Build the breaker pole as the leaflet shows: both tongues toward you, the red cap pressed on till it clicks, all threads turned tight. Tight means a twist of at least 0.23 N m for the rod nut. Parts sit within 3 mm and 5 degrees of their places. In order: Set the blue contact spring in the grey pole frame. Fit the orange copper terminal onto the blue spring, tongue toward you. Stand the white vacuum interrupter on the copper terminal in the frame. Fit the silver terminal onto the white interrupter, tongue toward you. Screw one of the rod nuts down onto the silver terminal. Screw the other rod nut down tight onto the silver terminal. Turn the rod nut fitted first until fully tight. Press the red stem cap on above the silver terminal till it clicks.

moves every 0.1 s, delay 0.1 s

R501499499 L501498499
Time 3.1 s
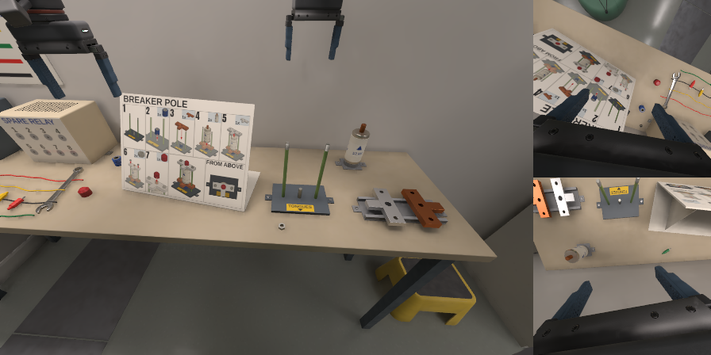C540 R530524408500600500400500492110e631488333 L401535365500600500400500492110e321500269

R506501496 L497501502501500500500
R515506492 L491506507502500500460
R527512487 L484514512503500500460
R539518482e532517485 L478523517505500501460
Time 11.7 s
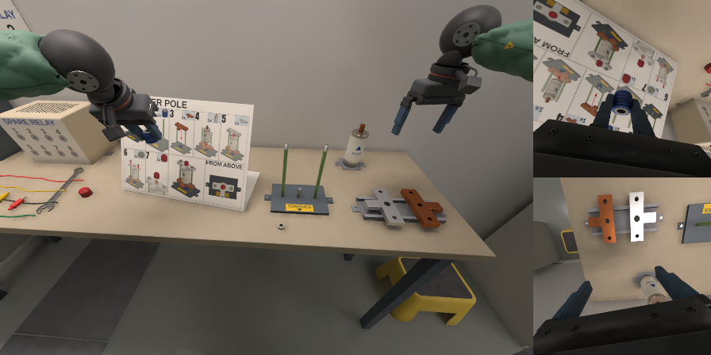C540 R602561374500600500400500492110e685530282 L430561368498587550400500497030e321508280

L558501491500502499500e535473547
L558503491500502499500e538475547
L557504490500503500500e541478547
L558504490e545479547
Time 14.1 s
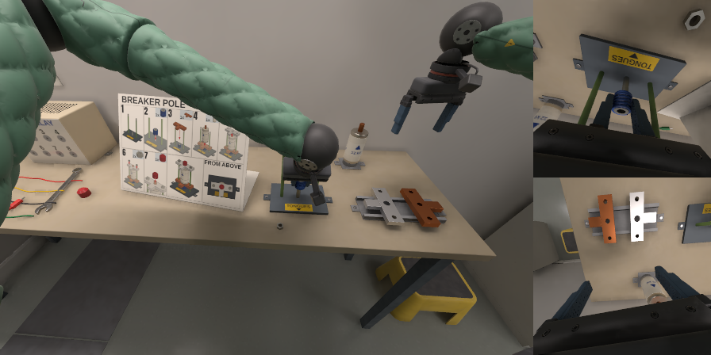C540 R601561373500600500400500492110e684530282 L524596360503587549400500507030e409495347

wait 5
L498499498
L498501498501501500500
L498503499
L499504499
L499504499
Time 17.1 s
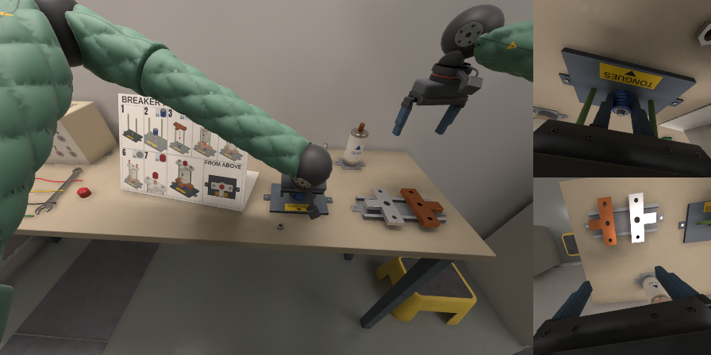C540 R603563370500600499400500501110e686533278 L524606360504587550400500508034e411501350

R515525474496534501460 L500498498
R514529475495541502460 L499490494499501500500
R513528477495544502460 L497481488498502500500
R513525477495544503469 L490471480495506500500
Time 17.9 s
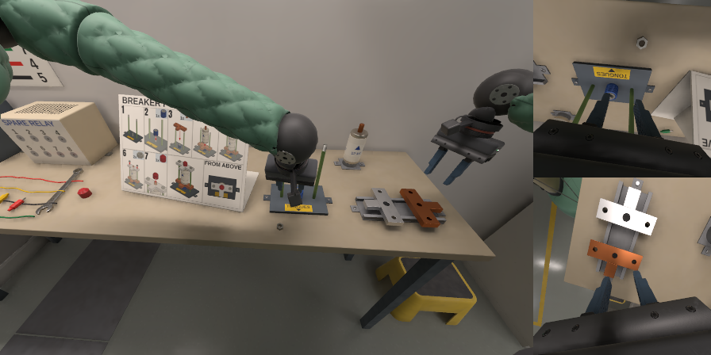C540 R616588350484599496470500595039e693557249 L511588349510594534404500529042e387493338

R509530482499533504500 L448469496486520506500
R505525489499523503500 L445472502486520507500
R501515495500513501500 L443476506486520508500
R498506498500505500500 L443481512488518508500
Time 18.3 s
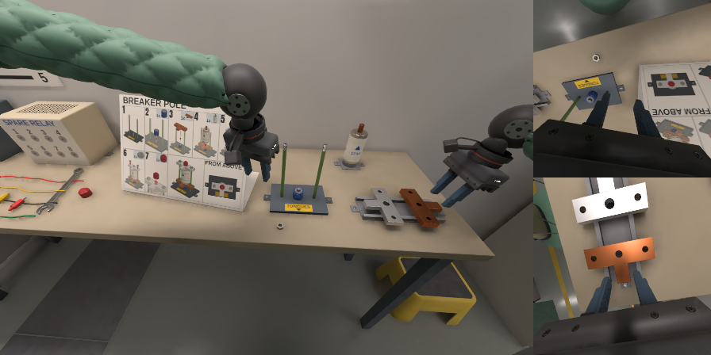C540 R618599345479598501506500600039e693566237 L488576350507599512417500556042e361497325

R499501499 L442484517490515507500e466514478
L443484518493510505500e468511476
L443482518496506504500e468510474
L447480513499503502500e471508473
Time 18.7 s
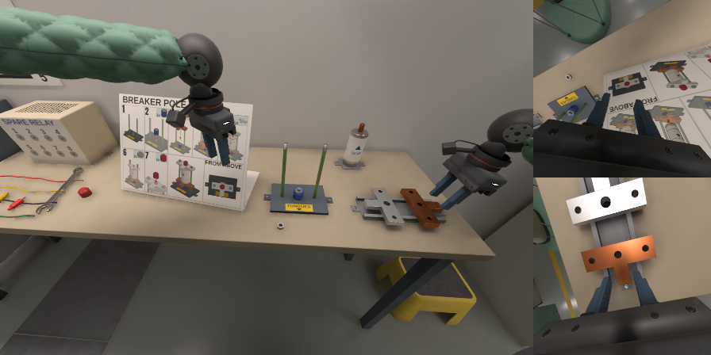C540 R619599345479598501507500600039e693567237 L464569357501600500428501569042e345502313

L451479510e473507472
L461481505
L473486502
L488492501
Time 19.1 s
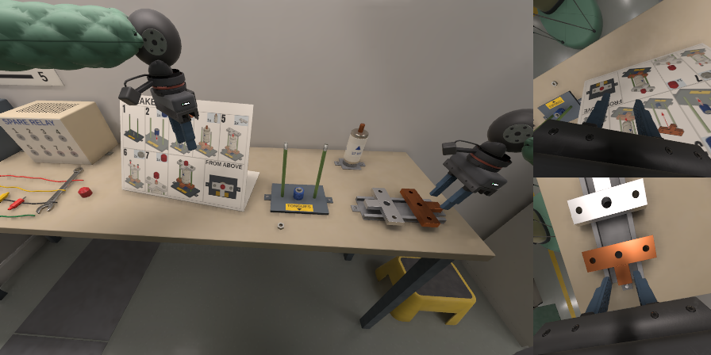C540 R619599345479598501507500600039e693567237 L447561361501600500429501570042e335505302

L496497500
hold
hold
hold
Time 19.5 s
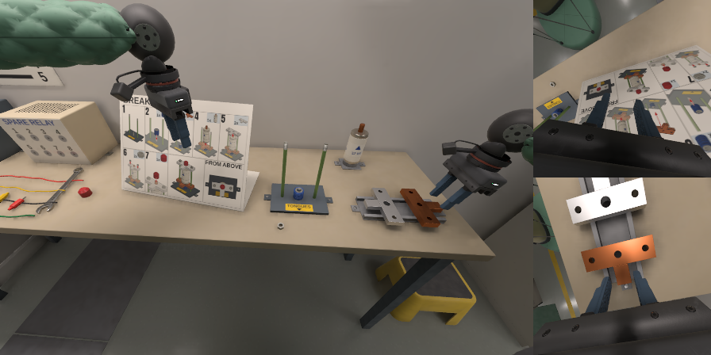C540 R619599345479598501507500600039e693567237 L446561361500600500428500570042e334505302

hold
R499498499
R498498499
hold
hold
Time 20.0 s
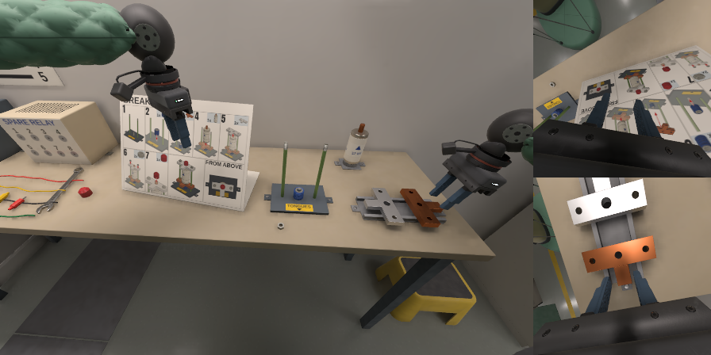C540 R618599345479598501507500600039e693567237 L446561361500600500428500570042e335505302

hold
R498507499
R496515500
R495516500501500499500
R496513499
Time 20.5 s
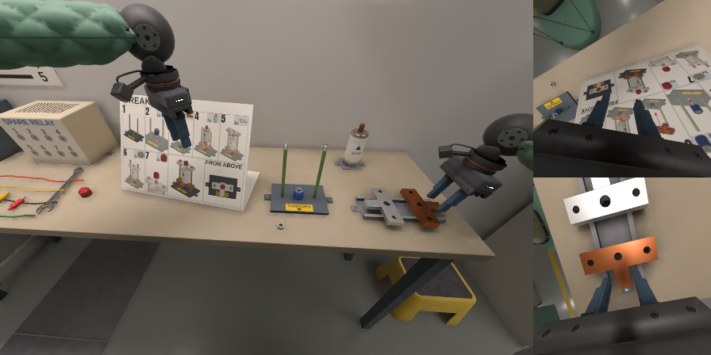C540 R617603345479598501507500600039e693566237 L446561361500600500428500570042e335505302

R498506499
hold
hold
R499498499500500500461
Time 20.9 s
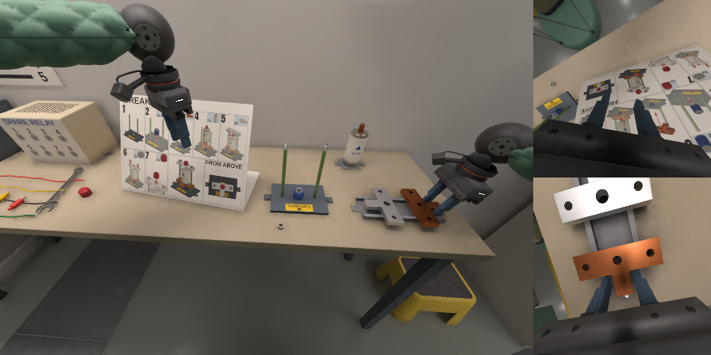C540 R617606345480598502507499600039e693566237 L446561361500600500428500570042e335505302

hold
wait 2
R499497499
R499491499
R499483499
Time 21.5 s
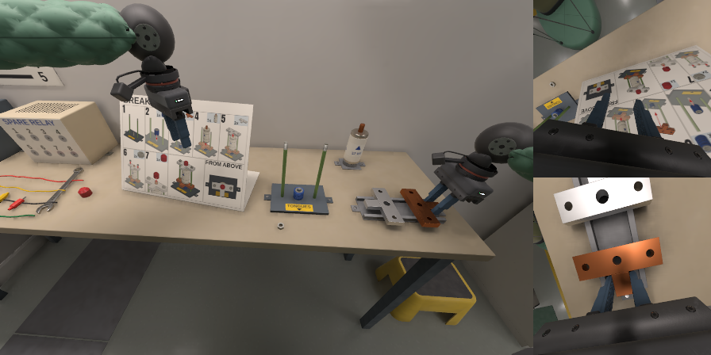C540 R617606345480598502507500600028e693566237 L446561361500600500428500570042e334505302

R499477499
R499475499
R499483499
hold
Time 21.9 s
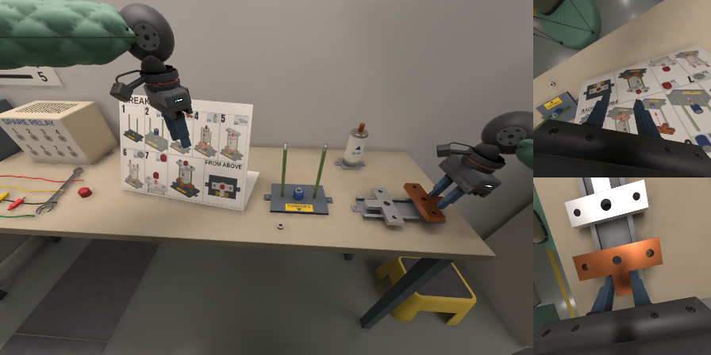C540 R617598345480598502507499600028e693565238 L446561361500600500428500570042e334505301

R500496499
hold
R499496499500500502500
hold
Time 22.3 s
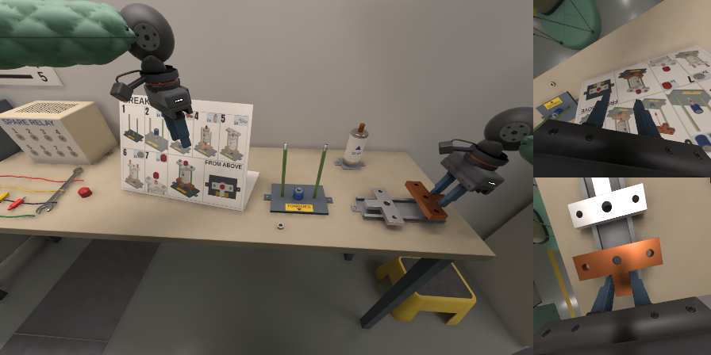C540 R617598345480598502507500600028e693565238 L446561361500600500428500570042e334505301

R497491499
R494483499
R485473500
R472467502
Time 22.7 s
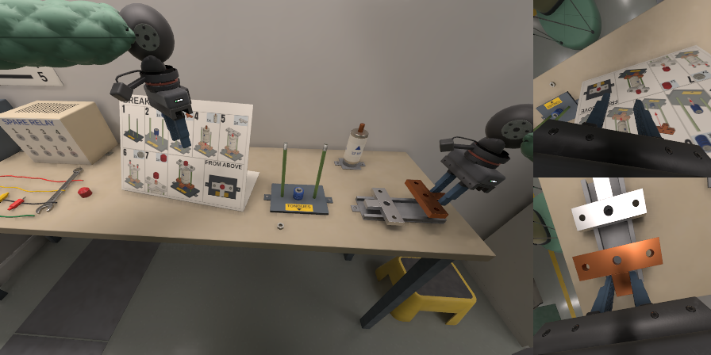C540 R615595345479598502507500600028e693563241 L446561361500600500428500570042e334505301

R462463504500504501500
R456462504500509501500
R454463505500516501500
R452463507500523501500
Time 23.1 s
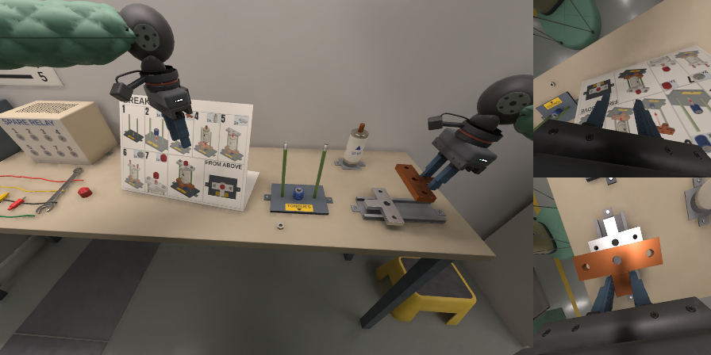C540 R598580347480598504517500599028e693551257 L446561361500600500428500570042e334505301

R453463507500528501500e489461544
R452462508500532501500e485454546
R451461508500535501500
R451465507500535501500
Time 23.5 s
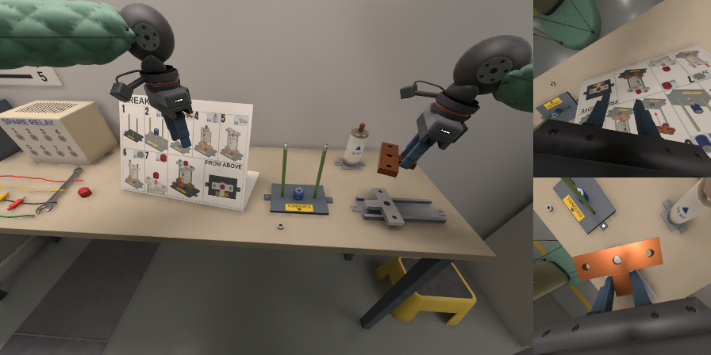C540 R578566351483598511558500582028e687532276 L446561360500600500428500570042e334504301

R451469506500536501500
R449471504500536501500e465446548
R446476501500535501500e460443546
R445483498501532501500e456447544
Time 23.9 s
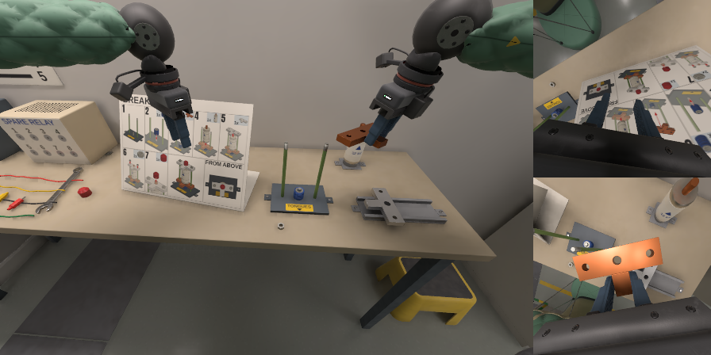C540 R557554354491598517592501540028e673509295 L447561360500600500428500570042e335504301

R445490496501529501500e451452543
R445497493501526501500e448455541
R453503492501519500500e451464535
R464506493501510500500e462477528
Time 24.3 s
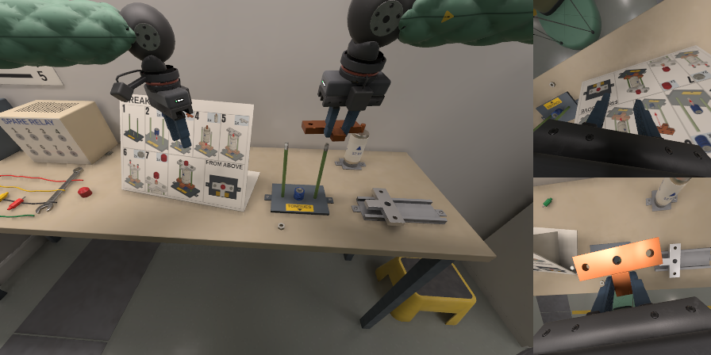C540 R533553352499598519600501499028e653489312 L447561360500600500428500570042e335504301

R478507495501504501500e476491519
R490505497e486498511
R497503498
R500501498
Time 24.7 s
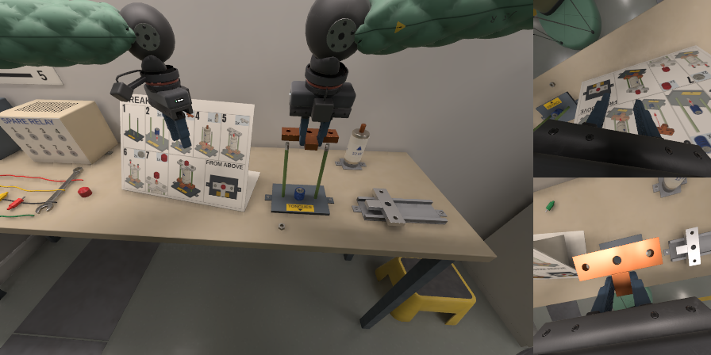C540 R524557351500598519600501493028e647486317 L447561360500600500428500570042e335504301

hold
R500497499
hold
hold
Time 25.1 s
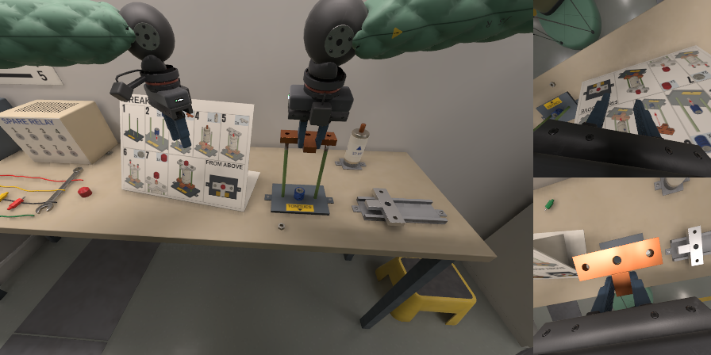C540 R524558350500598519600502493028e647486317 L447561360500600500428500570042e335504301

R501496499501500499500
hold
hold
hold
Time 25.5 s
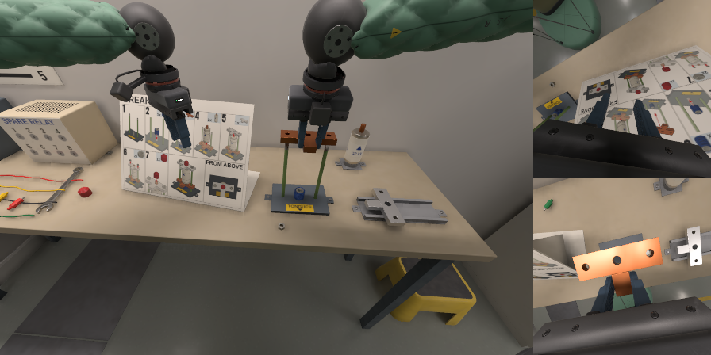C540 R524558350501598519600501493028e646486317 L447561360500600500428500570042e335504301

hold
R501497499
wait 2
L500498499
hold
R500496499502500500500
R500498499
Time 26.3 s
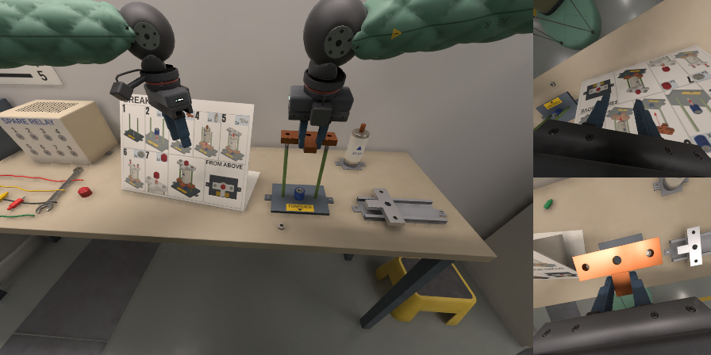C540 R524558351501598520600501493028e647486317 L447561360500600500428500570042e335504301

R500500498502500499500
R501502498
R500502499
R500501499
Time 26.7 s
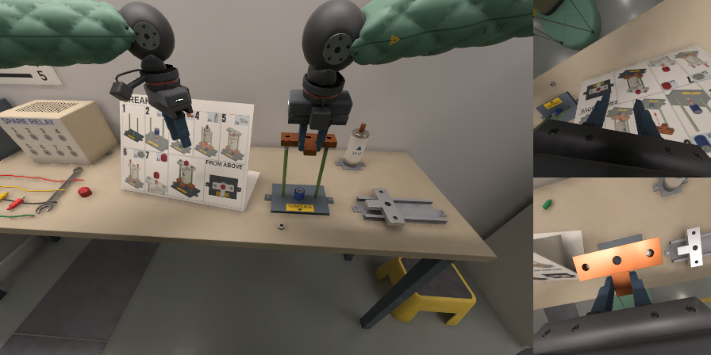C540 R525560350501598520600500493028e646487318 L447561360500600500428500570042e335504301

R500501499
R500501499
R500501499
R501501499
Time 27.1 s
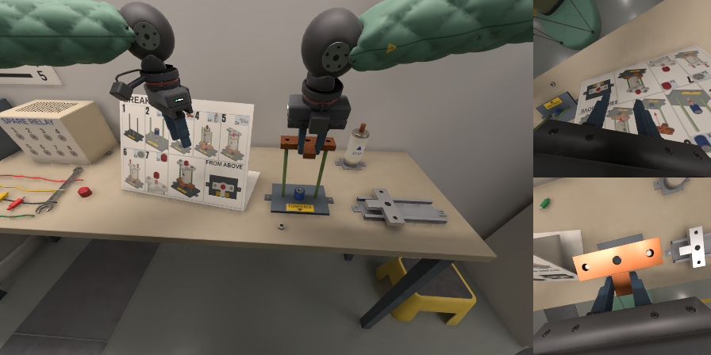C540 R524562350501598521600500493028e646488319 L447561360500600500428500570042e335504301

R501501499
R500502499
R500502499
R500501499
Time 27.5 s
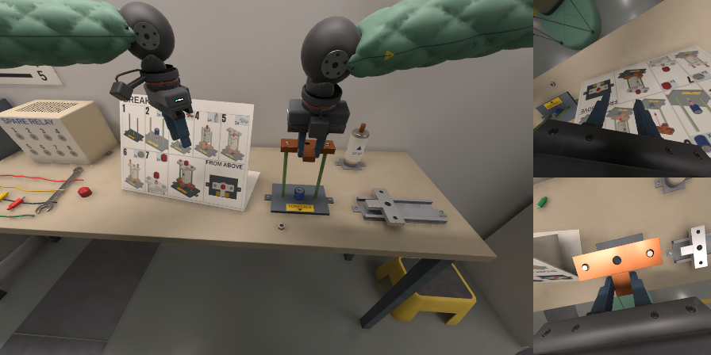C540 R525565351501598520600500493028e646489319 L447561360500600500428500570042e335504301

R500500499
R500499498
hold
hold
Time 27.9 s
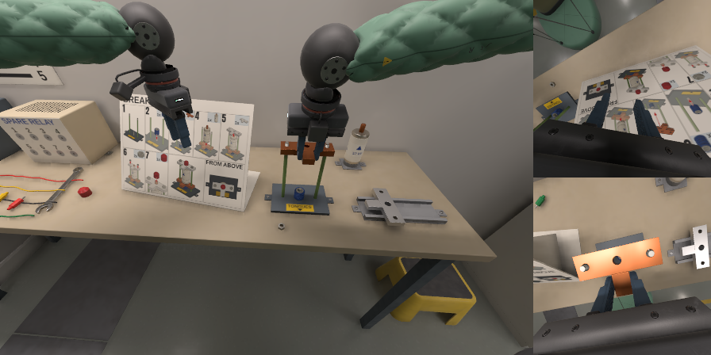C540 R525566350501598520600500493028e646489320 L447561360500600500428500570042e335504301

R500496499
R500498499
R500506499e498504505
R500516499e497507509
R500526499e496511513
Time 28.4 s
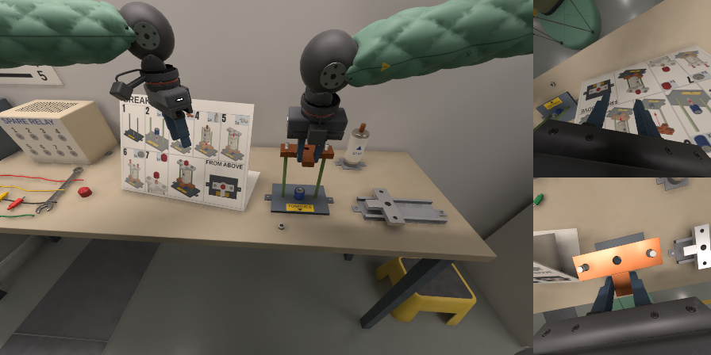C540 R525570351501598520600500493028e646491321 L447561360500600500428500570042e335504301

R500533499e494515516
R500537499e494517517
R500537499e493517517
R500533499e493516516
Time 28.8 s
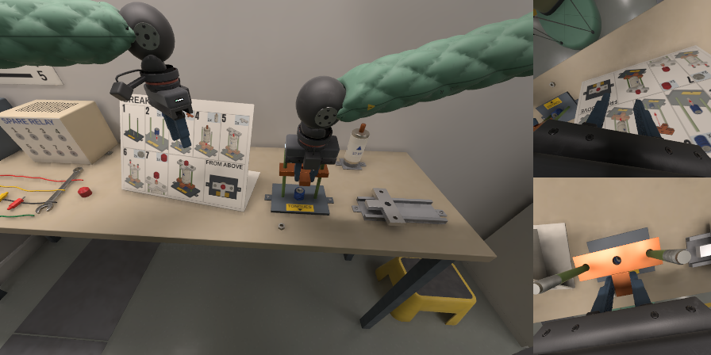C540 R524587351501598520600500493028e644497328 L447561360500600500428500570042e335504301

R500529499e494515514
R500518499e495511510
R500511498e497509508
R501506499e498505505
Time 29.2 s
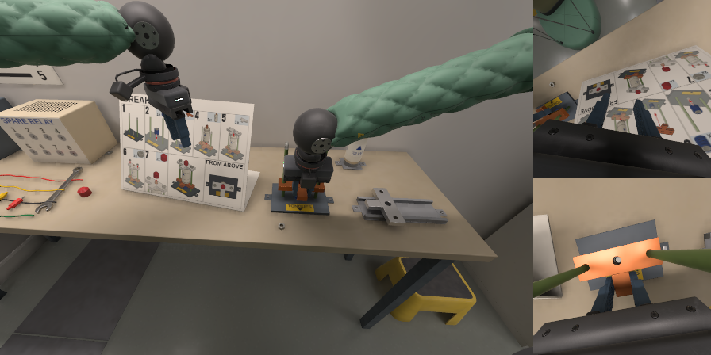C540 R524598350501598521600500493028e642502332 L447561360500600500428500570042e335504301

R501504499e498504504
R500500499e498503503
Re497503503
hold
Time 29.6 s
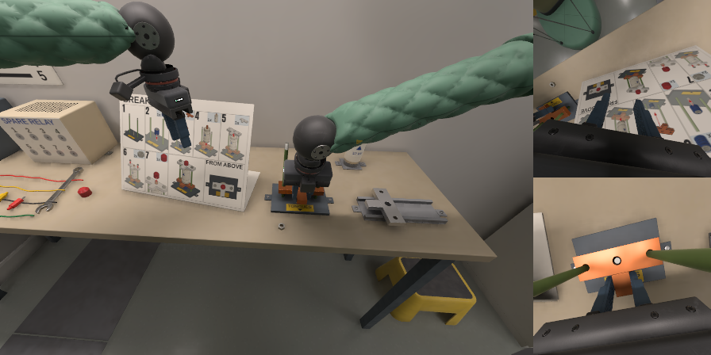C540 R525600351502598521600500493028e642503333 L447561360500600500428500570042e335504301

hold
R500500499500500501512
Re499501501
hold
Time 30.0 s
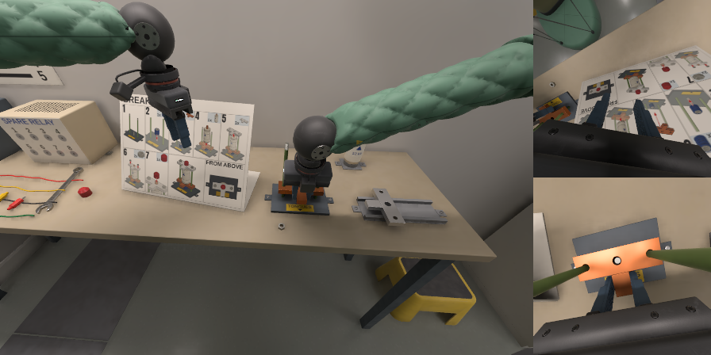C540 R524600351501598521600501493039e642503333 L447561360500600500428500570042e335504301

hold
R500498498499499500500
R500491493499496500500
R502482488499491500500
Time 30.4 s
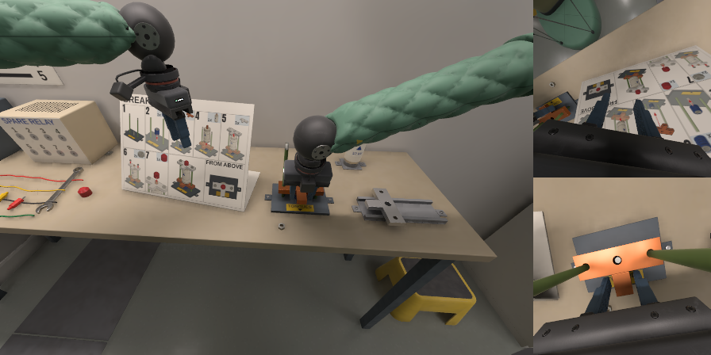C540 R524599350500598520600501496040e642502332 L447561360500600500428500570042e335504301

R510473487497483499500
R520468490496476499500
R528468497495470499500e541521468
R533471503494465498492e542535471
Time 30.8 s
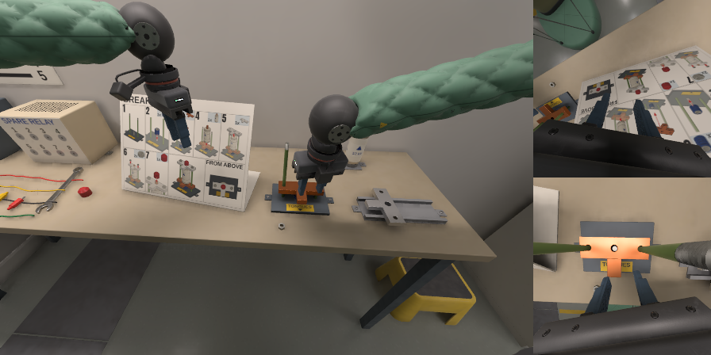C540 R532587346496599514596500529040e656505320 L447561360500600500428500570042e335504301

R535476513494463497500e535545480
R534481523495462496500e523538488
R533484532495463495500
R531485539496465495500
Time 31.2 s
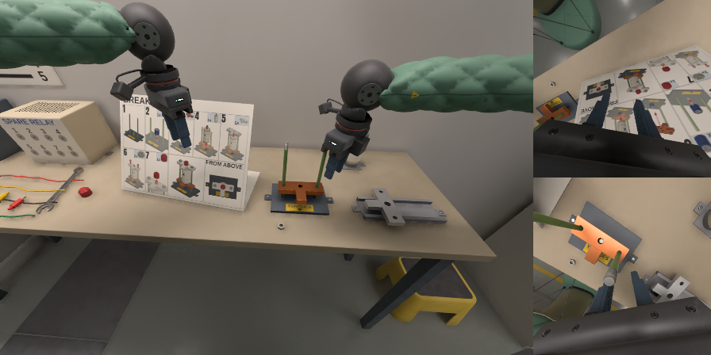C540 R547578356496600503565500576032e667520312 L447561360500600500428500570042e335504301

R529484544498472495500
R530483546499485497500
R531482546e500499500
R531482545
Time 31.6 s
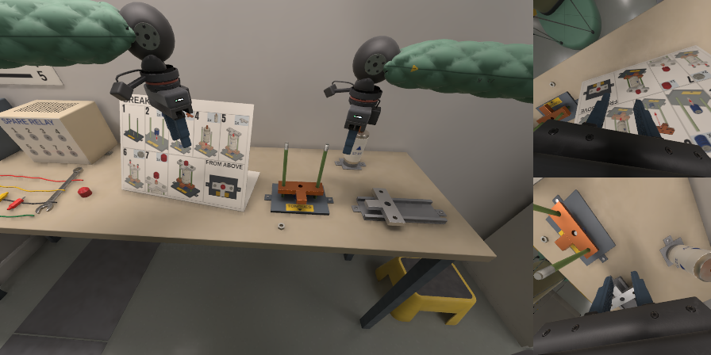C540 R561571375499600499543501590032e669521310 L447561360500600500428500570042e335504301

R530482545e497495503
R531484546e494492505
R529486544e493494508
R526491539e493499510
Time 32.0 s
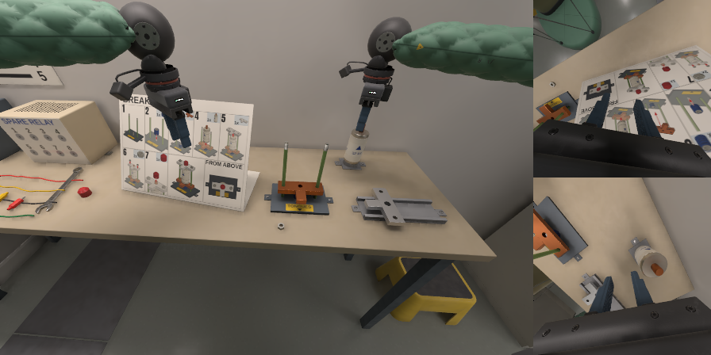C540 R574565395499600499543501590032e668519311 L447561360500600500428500570042e335504301

R520497530e493500510
R512504518
R504505508
hold
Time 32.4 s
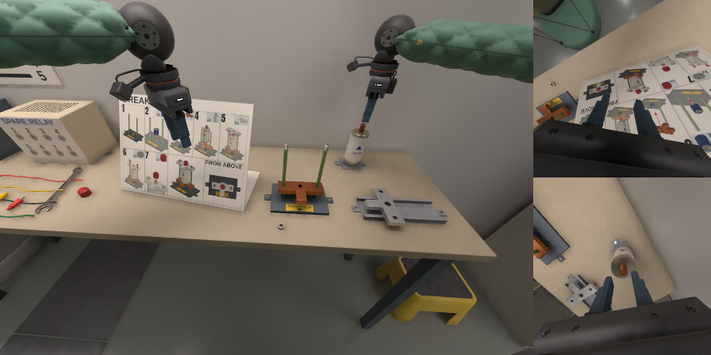C540 R581566405499600499543501590032e667520312 L447561360500600500428500570042e335504301

R499499499
hold
hold
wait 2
R498498499
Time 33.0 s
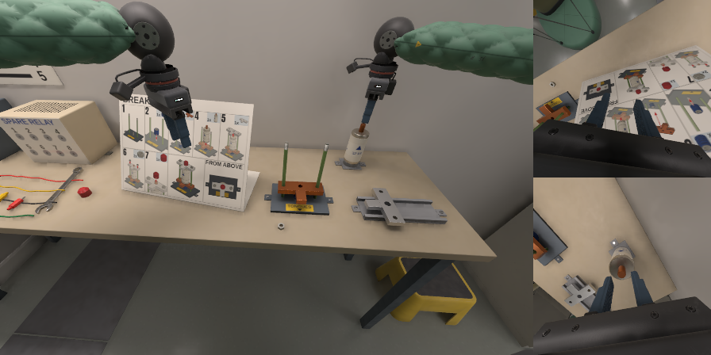C540 R581566405500600500543500590032e667520312 L447561360500600500428500570042e335504301

hold
hold
hold
R499505499
R499513499
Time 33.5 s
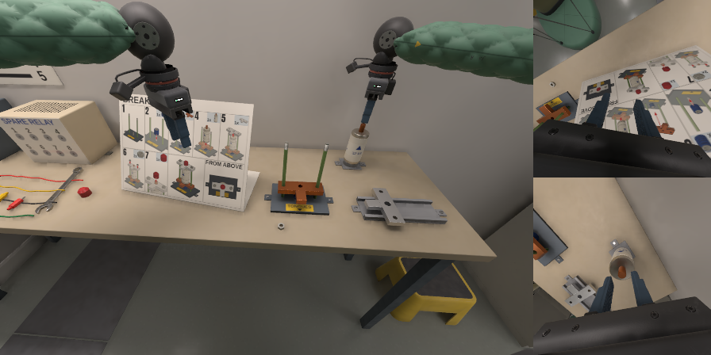C540 R581567405500600500543500590032e667520312 L447561360500600500428500570042e335504301

R499516499500499500500
R499515499
R499512499
R499508498
